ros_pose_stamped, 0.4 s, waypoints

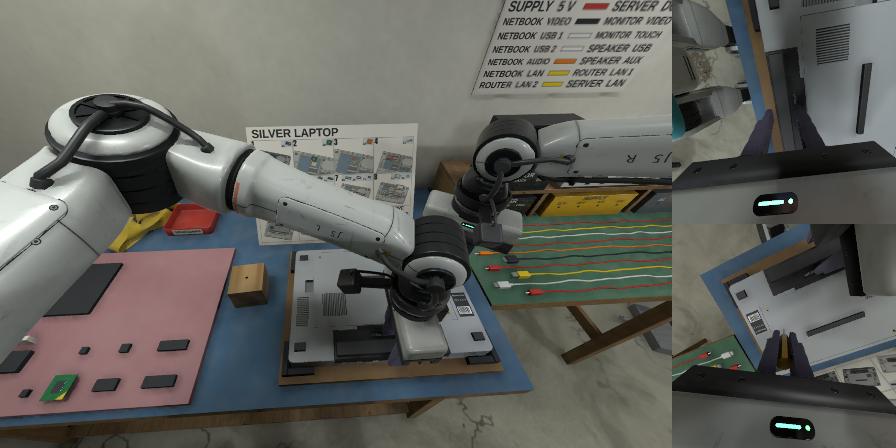R 421 -204 932, 0 -1 -100, 45 89 0, 17. L 306 -100 879, 0 0 -100, 100 6 0, 40. Base. Head 0 45. Camera 150 0 1336, 71 0 -71, 0 -100 0
right_pose: {position: {x: 0.4214, y: -0.2035, z: 0.9325}, orientation: {x: 0.234, y: 0.972, z: -0.002, w: 0.003}}
right_gripper: {position: 0.0170}
left_pose: {position: {x: 0.3060, y: -0.1002, z: 0.8795}, orientation: {x: 0.687, y: 0.727, z: -0.001, w: 0.000}}
left_gripper: {position: 0.0400}
base: {forward: 0.0000, left: 0.0000, turn_left: 0.000}
head: {pan: -0.001, tilt: 0.785}

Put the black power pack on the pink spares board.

right_pose: {position: {x: 0.4215, y: -0.2037, z: 0.9256}, orientation: {x: 0.234, y: 0.972, z: -0.001, w: 0.001}}
right_gripper: {position: 0.0000}
left_pose: {position: {x: 0.3066, y: -0.1001, z: 0.8778}, orientation: {x: 0.687, y: 0.727, z: -0.001, w: 0.000}}
left_gripper: {position: 0.0000}
